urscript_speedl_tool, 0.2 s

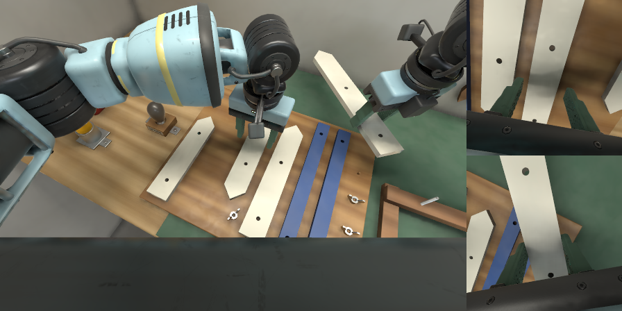R 284 338 283, -4 99 16, 98 0 22, 49. L 50 389 272, 0 100 -1, -91 0 41, 61. Base. Head 0 60. Camera 1245, 0 87 50, 100 0 0

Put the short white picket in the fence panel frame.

speedl(in_tool([0.000, 0.000, 0.000, 0.00, 0.00, 0.00]), a=5) # right
rq_move(164) # right
speedl(in_tool([0.002, -0.001, 0.023, 0.00, 0.00, -0.02]), a=5) # left
rq_move(113) # left
set_base([0.000, 0.000, 0.00])
set_head([0.00, 0.00])
